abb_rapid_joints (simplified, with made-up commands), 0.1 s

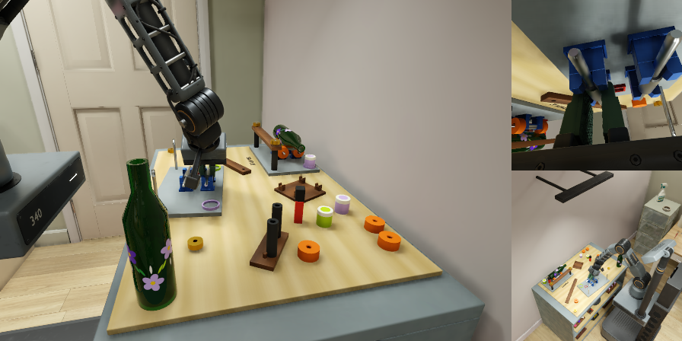R joints -3 36 116 61 38 48, 477 124 64, 8 54 -84, -99 14 0, 13. Torso joints 411. Base. Camera 444 -528 317, 21 90 -37, 97 -22 1
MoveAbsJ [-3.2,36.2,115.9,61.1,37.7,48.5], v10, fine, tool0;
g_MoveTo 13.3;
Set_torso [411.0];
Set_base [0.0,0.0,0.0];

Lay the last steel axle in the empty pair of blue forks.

MoveAbsJ [-3.2,36.3,115.9,61.1,37.7,48.5], v10, fine, tool0;
g_MoveTo 28.3;
